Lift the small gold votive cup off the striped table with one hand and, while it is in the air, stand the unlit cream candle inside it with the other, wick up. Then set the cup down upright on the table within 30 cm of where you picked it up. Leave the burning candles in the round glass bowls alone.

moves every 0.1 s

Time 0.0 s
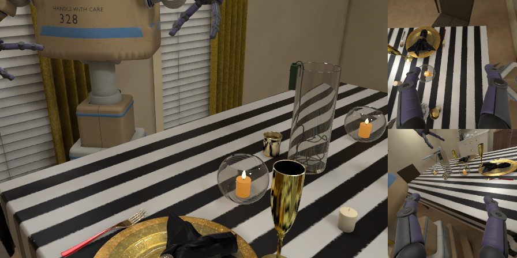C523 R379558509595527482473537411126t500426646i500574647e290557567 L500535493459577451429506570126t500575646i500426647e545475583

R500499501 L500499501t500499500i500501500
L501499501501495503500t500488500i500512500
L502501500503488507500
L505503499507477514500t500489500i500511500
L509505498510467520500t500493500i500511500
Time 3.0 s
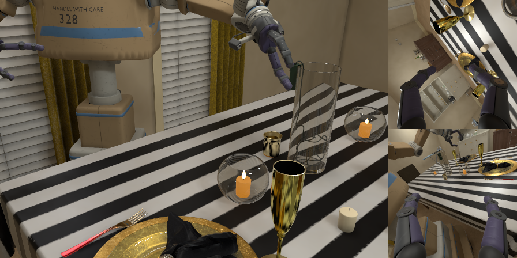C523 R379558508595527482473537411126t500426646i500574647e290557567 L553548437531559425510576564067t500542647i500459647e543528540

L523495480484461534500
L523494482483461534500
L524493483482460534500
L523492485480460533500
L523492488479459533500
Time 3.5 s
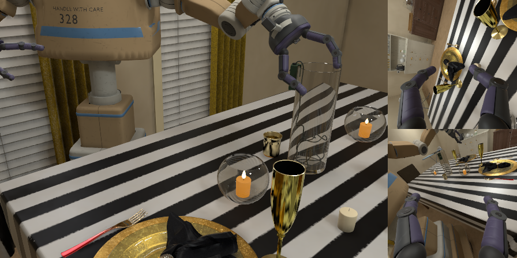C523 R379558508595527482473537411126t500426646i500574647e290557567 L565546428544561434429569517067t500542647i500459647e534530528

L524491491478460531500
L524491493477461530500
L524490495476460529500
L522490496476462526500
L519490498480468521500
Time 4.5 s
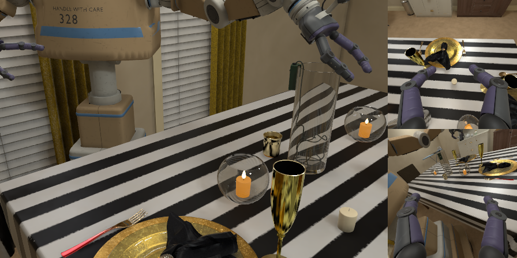C523 R379558509595527482473537411126t500426646i500574647e290557567 L581542423555563446430500429067t500542647i500459647e523520517

hold
hold
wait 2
R499500502 L499499502
R499503502e500504499 L499503502e498502498
R499508501e500509498 L498507502e496509497
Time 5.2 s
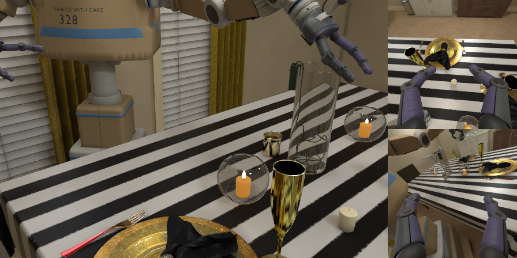C523 R379559509595527482473537411126t500426646i500574647e290558568 L581543423555563446430500428067t500542647i500459647e522521516

R499513501e500514497 L498512503e495516496
R499516501e500517498 L499516502e495520496
R499521501e500520499 L499521502e495523497
R500525501e500522500 L498525502e495526497
R500524501e500522499 L498523503e496525497
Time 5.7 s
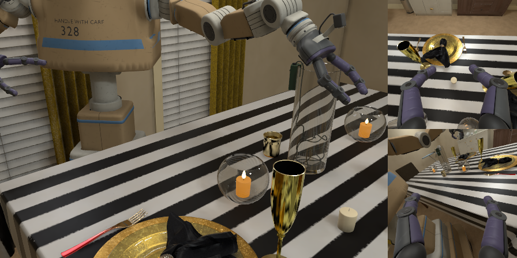C523 R379570508595527482473537411126t500426646i500574647e290567568 L581555423555563446430500429067t500542647i500459647e521533515

R499520502e500521499 L499519503e497522497
R499519502e500521498 L499519503e497520497
R499519501e500520498 L499519502e497520497
R499519501e500520497 L499518502e497520497
R499519501e500521498 L498519502e497521497
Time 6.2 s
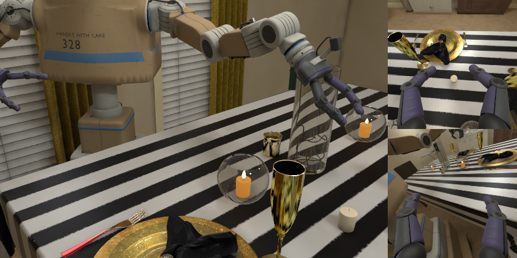C523 R379581509595527482473537411126t500426646i500574647e289578568 L581566423555563446430500428067t500542647i500459647e520545514

R500519501e500520498 L498519502e497520497
R500517501e500519497 L499517502501500499500e497518497
R500518502e499520498 L499518502e498519497
R499519502e499521498 L499519502500500500500e498521497
R499522501e500522498 L499521502e497523497
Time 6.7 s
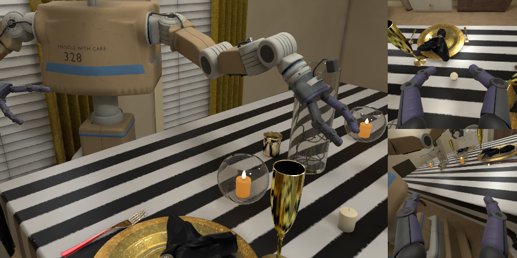C523 R379591509595527482473537411126t500426646i500574647e289589568 L581576423556563446430501429067t500542647i500459647e519557513

R499520501e500521497 L499518502e497522497
R500520501e500522497 L499519502e498522497
R500520501e500521497 L499519502e498522497
R499519501e500521498 L499519502e497522496
R499520502e499521498 L499520502e497522496
